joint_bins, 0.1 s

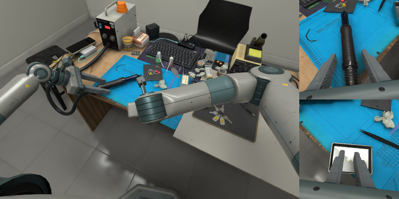R joints 73 7 -98 125 -144 97 97, 486 98 776, 53 18 -83, 32 -95 0, 22. L joints 11 56 -12 112 -95 59 -36, 575 311 773, 44 -63 -64, -83 -56 -1, 62. Torso joints 605. Camera 127 16 1322, 59 11 -80, 18 -98 0

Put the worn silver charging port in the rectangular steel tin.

128 128 128 128 128 128 128 45 128 128 128 128 128 128 128 123 128
